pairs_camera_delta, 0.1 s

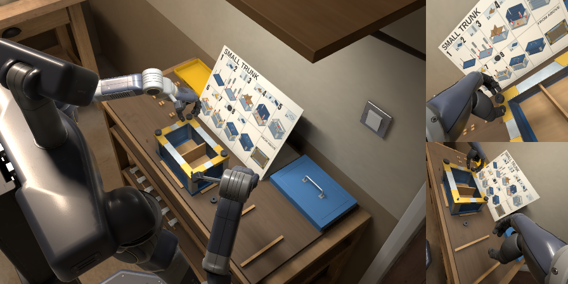R 67 149 1195, 0 65 76, 25 -74 63, 34, tips 15 22 124, 23 71 126, 7 72 125, -10 40 66, -21 39 59. L -87 -96 1508, 1 65 76, -81 45 -38, 34, tips 15 -23 124, 24 -72 126, 6 -71 125, -9 -40 66, -21 -39 60. Base. Camera 1222, 0 -65 -76

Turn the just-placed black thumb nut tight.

R: position x=+0 y=+0 z=+0 grip=+1 thumb thumb_x=+0 thumb_y=+0 thumb_z=+1 ring ring_x=+0 ring_y=+0 ring_z=-1 little little_x=-1 little_y=+0 little_z=-1 | L: position x=+1 y=+1 z=+2 rotation rx=-0.5 ry=-0.4 rz=+0.3 grip=-4 thumb thumb_x=+0 thumb_y=-4 thumb_z=+0 index index_x=+0 index_y=+5 index_z=+0 middle middle_x=+1 middle_y=+3 middle_z=+1 ring ring_x=+0 ring_y=+0 ring_z=-1 little little_x=+0 little_y=+0 little_z=+0 | base forward=+0 left=+0 turn_left=+0.0
